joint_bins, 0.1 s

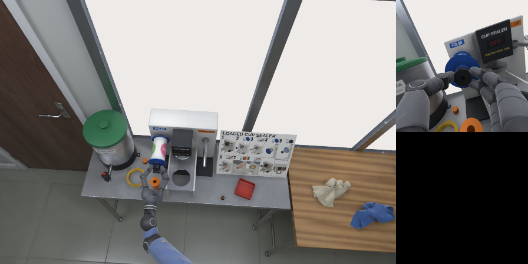R joints 33 58 -82 107 59 -26 159, 814 -377 239, 100 0 0, 0 -93 -37, 30, tips 0 -27 176, 15 26 178, -15 26 178. Torso joints 923. Base. Camera 289 -586 1550, 50 1 -86, 5 -100 3

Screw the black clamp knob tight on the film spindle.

128 128 128 128 128 128 128 55 128 127 128 128 129 128 128 129 128 128 128 128 128
